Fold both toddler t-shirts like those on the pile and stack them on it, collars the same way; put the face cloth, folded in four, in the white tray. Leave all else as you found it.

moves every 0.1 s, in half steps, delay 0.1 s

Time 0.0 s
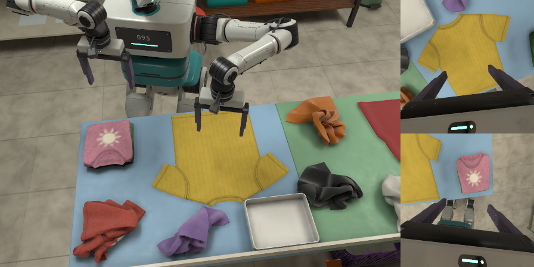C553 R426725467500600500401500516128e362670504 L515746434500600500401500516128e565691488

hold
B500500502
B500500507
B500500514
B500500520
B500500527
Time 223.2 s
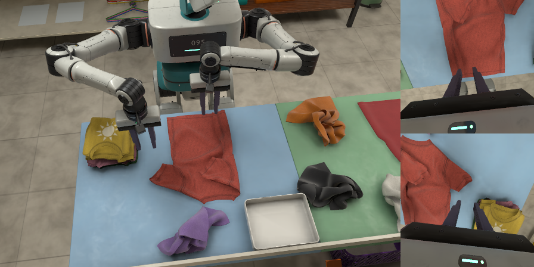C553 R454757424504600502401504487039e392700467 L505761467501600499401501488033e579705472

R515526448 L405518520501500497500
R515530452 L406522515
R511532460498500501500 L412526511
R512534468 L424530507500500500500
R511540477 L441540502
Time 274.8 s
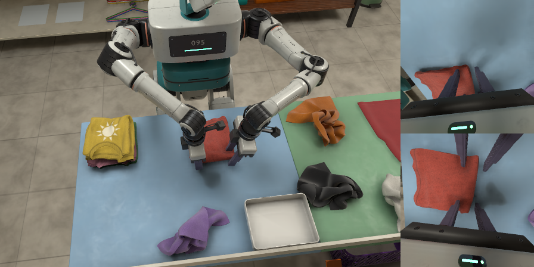C553 R496779426504599516515515402046e436690458 L525779430475596512510515402041e593721477

R499502509504500501477 L500502511507502502491
R498500507504500501500 L500502511
R498502507504500501490 L499502509504502501490
R499502509504500501490 L497502510506502500500
R498504507504500501493 L498504507506500500493
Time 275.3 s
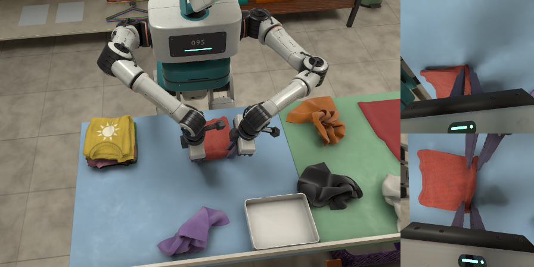C553 R496779429503598520515519403015e436690458 L524779433475595517508520402014e593721476

R499506503504500501493 L501504502504500501493
R500506500503500501495 L501506502503500501495
R500506500503500501495 L499506503502500499495
R499506503
hold
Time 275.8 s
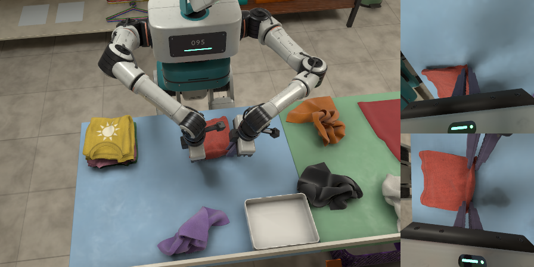C553 R496779430503597523515522404009e436692457 L524779434474595520508522403008e592722476

L501506502500500500500
hold
hold
hold
R498496501498500501500 L501496502
R499484503 L501484502498500501500
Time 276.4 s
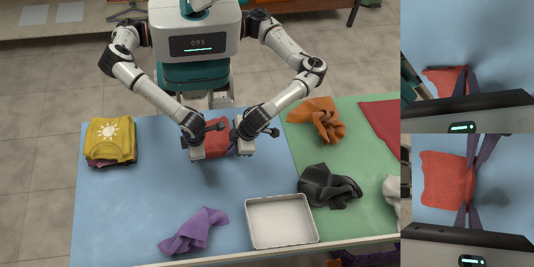C553 R496779430503597523515522404008e436691458 L524779434474595520508522403007e592721476

R498470505496502501500 L501470504496500499500
R498458505494502502500 L501458504496500499500
R498450507494502502500 L498450507494502500500
R498448511496502501500 L500448511494502500500
R498446513493502498500 L500446513494500500500
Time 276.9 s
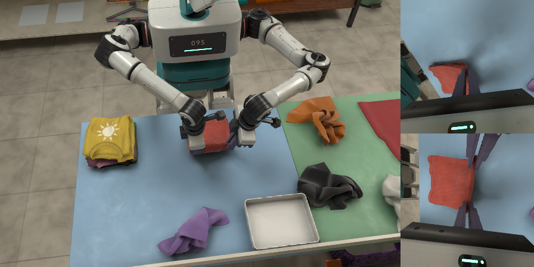C553 R495769431502598519513518403008e434685461 L524769435474595515507518402007e594717477

R498446518491502499500 L498446518491498499500
R497448522489500500500 L497448522491498499500
R496448525489500500500 L498448524491498499500
R496448523491500499500 L498448524491496499500
R497448522491500499500 L496448523491496499500
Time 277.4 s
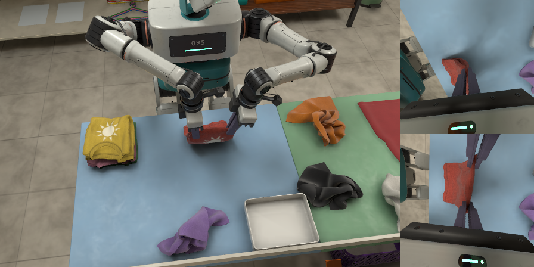C553 R494754437504600509513508401008e429674468 L523754441475597506509509401007e597710480

R499448520489502500500 L496448518491498499500
R497446516489502498500 L499446515489498498500
R498446513487500498500 L499446515487498498500
R498446511487500498500 L498446511487496498500
R499444509485500499500 L499444509487496498500e502462516
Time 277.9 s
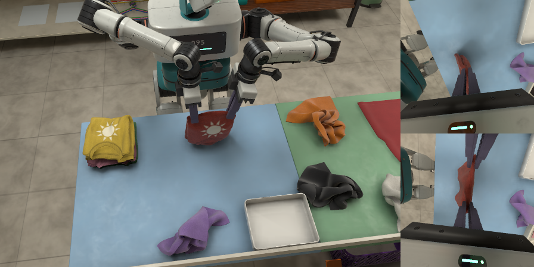C553 R494740442505600498512497401008e424666477 L523739446476597495512498401007e599703484

R499444504485500499500 L499444504487496498500
R500444500487502498500 L500444500487496498500
R502446493489502498500 L502446493487498498500
R502450487489500500500 L502450487489498498500
R501458485491500499500 L501458485491498499500
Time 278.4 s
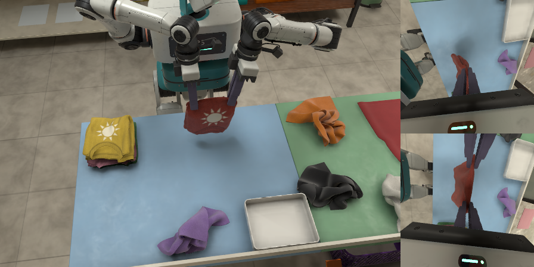C553 R494724442507599485511484402008e422660485 L523724446478596482515485402007e599694487

R502468487491500499500 L502468487493498498500
R500476489494500500500 L500476489494498500500
Re505492509 L500486494
R501496497
hold
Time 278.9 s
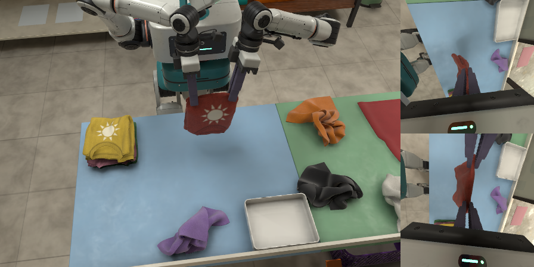C553 R494718439507598480511479403008e423658488 L523717443479595477517480403007e596690488

hold
hold
hold
hold
hold
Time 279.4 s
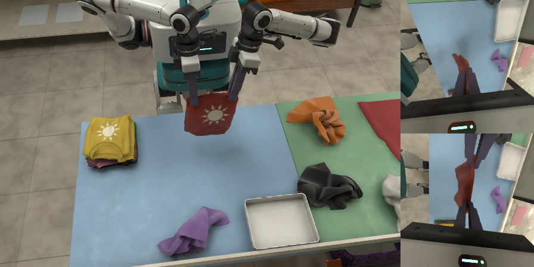C553 R494717439507598480511479403008e424657488 L523718443479595477517480403007e596690488

hold
hold
hold
hold
hold
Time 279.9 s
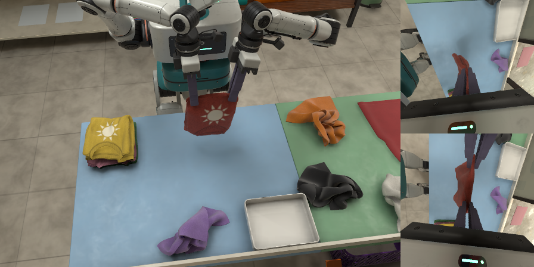C553 R494718439507598480511479403008e424657488 L523718443479595477517480403007e596690488

hold
hold
hold
hold
hold
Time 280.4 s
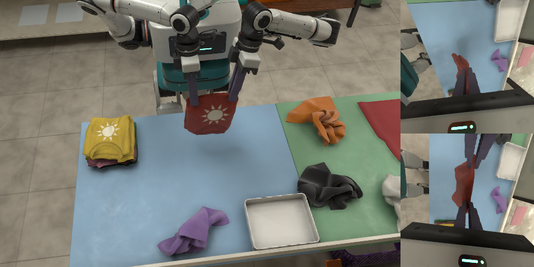C553 R494718439507598480511479403008e424657488 L523718443479595477517480403007e596690488

hold
hold
B500500499
B500500491
B500500477
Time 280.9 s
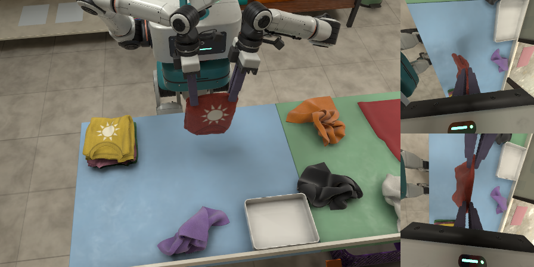C553 R493718439507598480510479403008e423657489 L522718443478595477516480403007e596690487

R498500501 B500500462
L498500501499500498500 B500500450
R498500501499502498500 L498500501 B500500440
R498500501 B500500433
L497500499 B500500430
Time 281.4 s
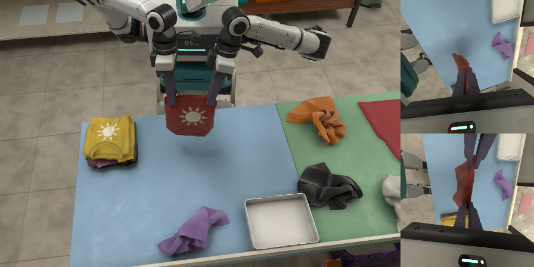C553 R474718440504598479493479402008e415657499 L503718439475595481499480402007e586689472

R498500501 B500500430
B500500434
B500500441
R502500499501500502500 B500500452
B500500464
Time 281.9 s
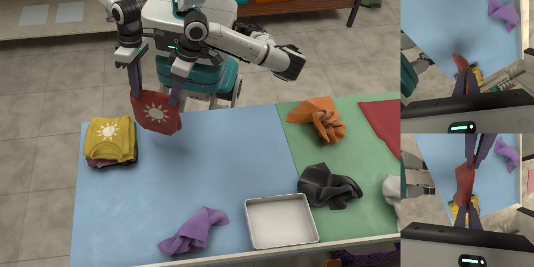C553 R446718449498598479468479408008e404657524 L474718440472595488473480406007e559689449

L504500501 B500500479
B500500492
R502498499
hold
hold
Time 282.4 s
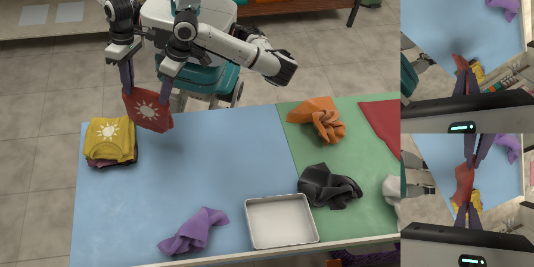C553 R443717451497598479464479409008e403657527 L470718441471595489470480407007e556689446

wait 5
R494500494498498501500 L494500496498498501500
R484500487497494499500 L486500492496494499500
R474500480497492497500 L477498489493490498500
R467498474495490498500 L469498486491486499500
R462500467493486498500 L466498483491484499500
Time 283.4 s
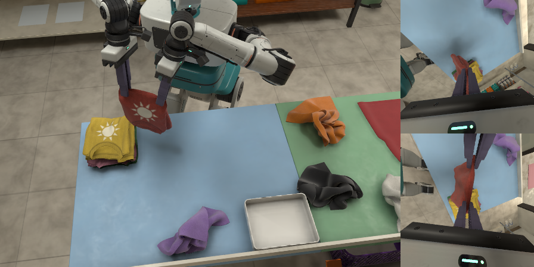C553 R440717448498597478468478408008e401659526 L468718439472595485474478406007e553688446

R461500463490486497500 L465498479489482498500
R460500461490486497500 L464500477489482498500
R458498462490484497500 L462500478489482500500
R460500461491484499500 L463500475489482500500
R462500461491486499500 L463500475487482498500
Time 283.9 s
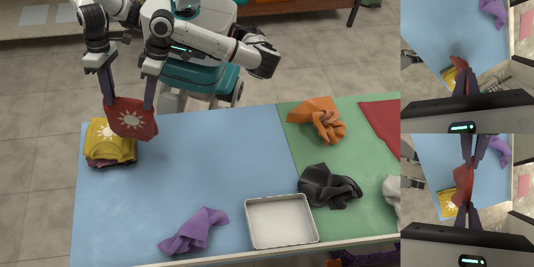C553 R429717438505596471480472406008e393664525 L458717434477593472489469405007e542684448

R462500461491486499500 L465500474489484500500
R462500461492486501500 L465500474492484503500
R463500458491486503500 L464500473493484505500
R465502457489488506500 L464500473493486505500
R465502457489488506500 L466502472494486506500
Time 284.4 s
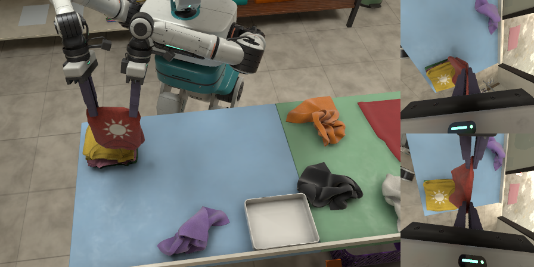C553 R419718427509593465494465406008e388670521 L448718427482591461504462408007e531681451

R467502457491488505500 L466504470494486506500
R470504460491488503500 L468504471496486506500
R472504465491490503500 L471502474495488504500
R477502472493492505500 L478502480495490504500
R486500480497494503500 L484502487497494503500
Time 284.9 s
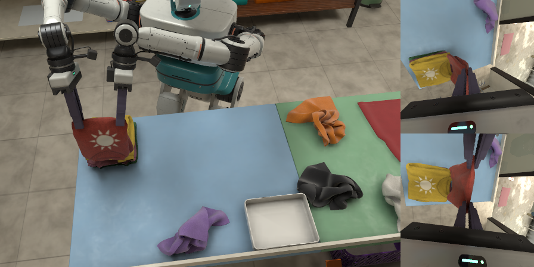C553 R409719415510590458506457410008e387675515 L438718418484588455519458411007e520682454

R494500489
R499500496498498501500 L499500498
hold
hold
L500500500500498500500
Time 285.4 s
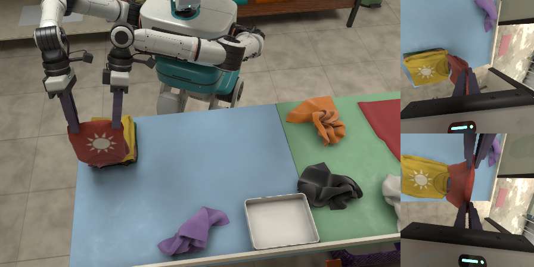C553 R408719413510590457509456411008e388676514 L437719417484587454521457412007e519682454

hold
hold
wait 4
R501506497 L501506496
R502512493 L501514491
R503520490 L504524488
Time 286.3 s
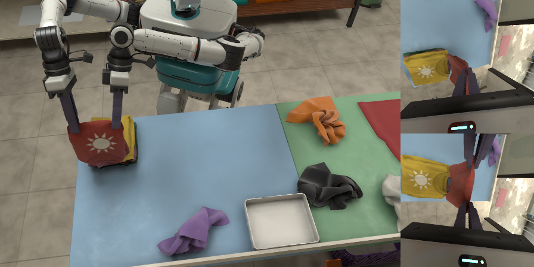C553 R408719413510590457509456411008e388676514 L437719417484587454521457412007e519683454

R503526490 L505528490
R504534492 L502536495
R501540497497500499500 L500540500498500501500
R498536507496500499500e481502518 L500536506496498499500
R497524516496500499500 L498526513496498499500
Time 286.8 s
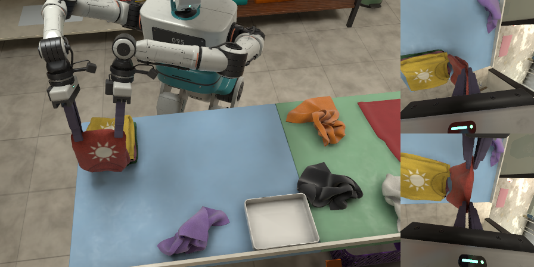C553 R409728411510589456509455411008e385679514 L438729415484587453521457412007e522687450

R498512529496500499500 L498514529
R497506537496500499500 L495506540496498499500
R495502544496500499500 L495502544
R494504547497500499500 L494502547496500499500
R494506543497500499500 L494504543
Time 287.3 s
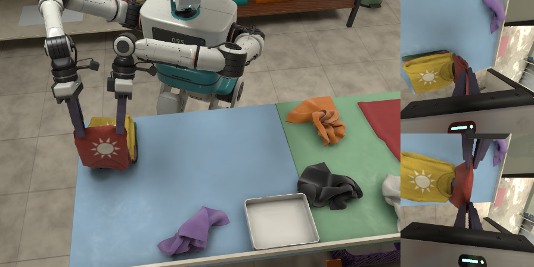C553 R408731420510587453508452413008e379678523 L437732423485585450522453414007e521686451

R495506540497500499500 L495506540497498499500
R497506537497500499500 L497508537497498499500
R495508534497498499500 L495508534
R496508525498498501500 L496508525498500501500
R498506518498500501500 L498506518
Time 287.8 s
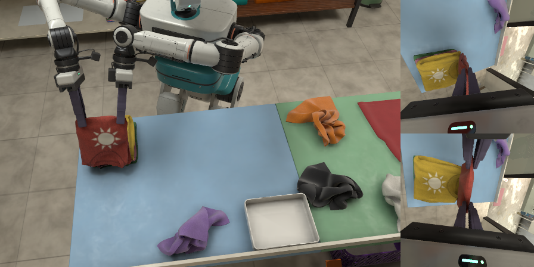C553 R407733430511586450508449414008e372679534 L435733434485584447522451416007e518684453

L501502508
hold
L500500500
R500500500
hold
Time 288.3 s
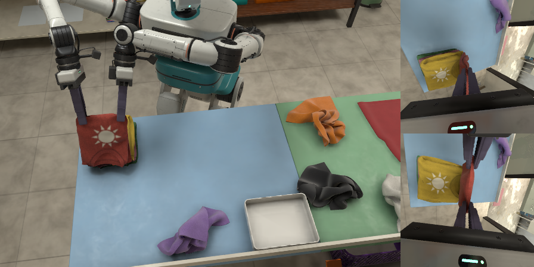C553 R407734433511586449508449415008e371679536 L435734436485583447522450416007e518684454

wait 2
R498502507 L500504506498498501500
R497506514 L498508513
R497512520 L497510520497500499500
R496516525498500501500 L496514525
R496518529 L496518529
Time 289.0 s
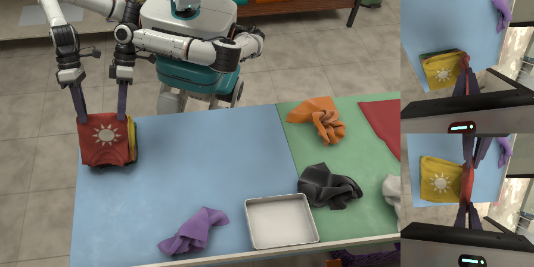C553 R406736436511585449508448415008e369680540 L434736439486583446523449417007e516684454

R495520532e488508530 L495520532
R496524531499500498500 L495522532497498499500
R496524531 L496524531
R495526532498500501500e475532526 L496526531
R496528531 L496528531
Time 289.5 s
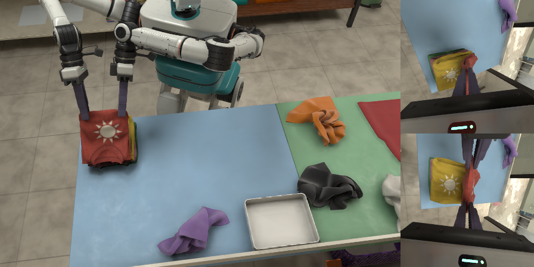C553 R405741444511585448507447415008e366683547 L433741447486582444523448418007e512685456

R496530529 L496530529498500501500
R497528527 L498530529
R498530524497500499500e483534523 L497530527
R497532522e480542522 L497530522497500499500
R497532520498500501500 L498530518e483502511
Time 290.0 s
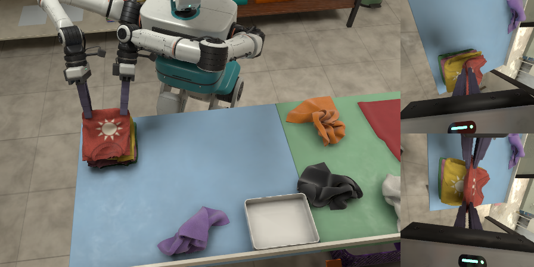C553 R404749451511584447507446416008e360692553 L432750455486581444523447418007e507687457

R498526518498500501500 L498528518
R498522513 L498522513500498500500
R499516509 L499516509
R499508503 L501508504
L501502502
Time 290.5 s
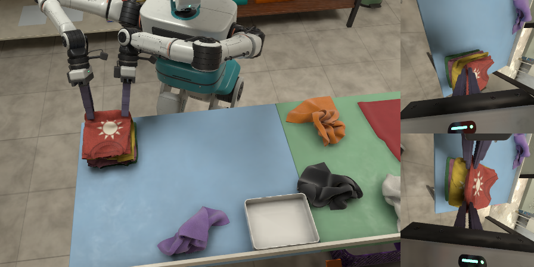C553 R403756456511583445507445417008e358698557 L432756459487581442523446419007e503688459

L500500500498500501500
hold
R500500500498500501500
hold
hold
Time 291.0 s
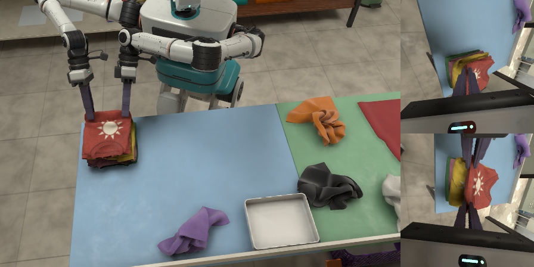C553 R403756456511583445507444417008e358698557 L432757459487580442523445419007e503688459

R499506504497500499500 L499506503
R498512507496500499500 L498512505497498499500
R498516507496500499500e491528512 L498514507496498499500
R500514506496500499500e493528509 L500512506494500500500
R499508503 L501508504
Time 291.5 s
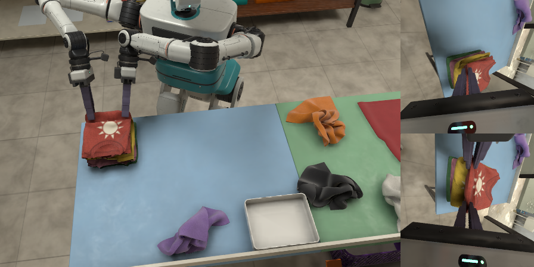C553 R403758457511582443507442419008e357701559 L432759460488579440524444421007e501689460

hold
hold
hold
R501500502500500500507
L498498501
R498498501500500500510 L499498503500500500510
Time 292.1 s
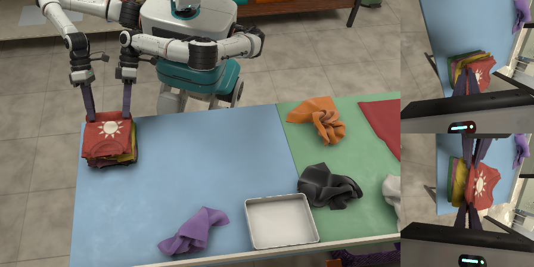C553 R403759457511581442507442419008e356703560 L432760461487578439524443421007e501689461

R498496501 L499496503
R499496503500500500505 L501496502500500500516
hold
hold
hold
hold
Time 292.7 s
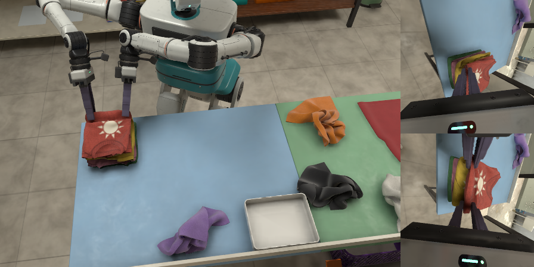C553 R403759458511581442507442419023e356703561 L432759461487578439523443421007e501688461

hold
hold
hold
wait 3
R500496506 L498496507502500499500
R499494515502500499500 L497492516
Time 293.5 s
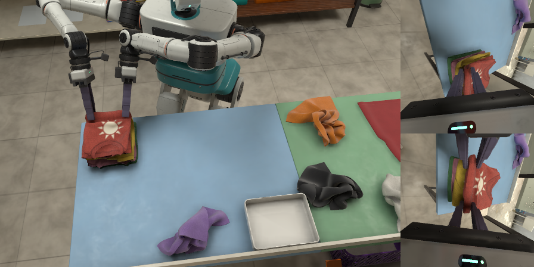C553 R403759458511581442507442419023e356703561 L432759461487579439524443421023e501688461

R497490522504500501500 L497488522503500501500
R496484525505500502500 L498484524505500502500
R497478527509498501500 L497478527509502501500
R496474529511498500500 L495472527511504500500
R497468520511500502500 L497468520511504502500
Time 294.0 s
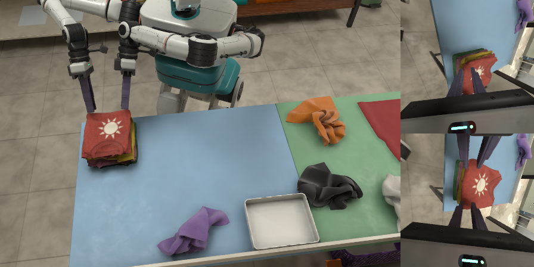C553 R402753465511585448508447416023e356704565 L431753469486582445523448417023e500686462

R500466511513500502500 L500466511511502502500
R501466504511500502500 L501468504511502500500
R500470500509500501500 L500470500509502501500
R500474500506500500500 L500474500506502500500
R500480500506500500500 L500480500504500501500
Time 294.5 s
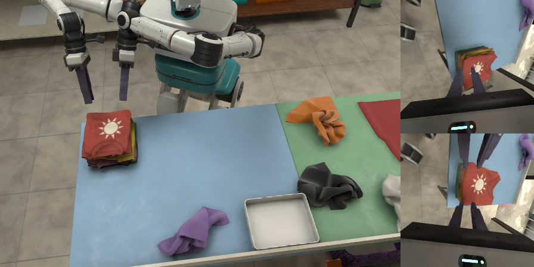C553 R402745466510589455508454411023e358698561 L431745470484586452522456413023e504685461

L500490500503500501500
R500498500
L498500501
hold
L500500500 B500500501
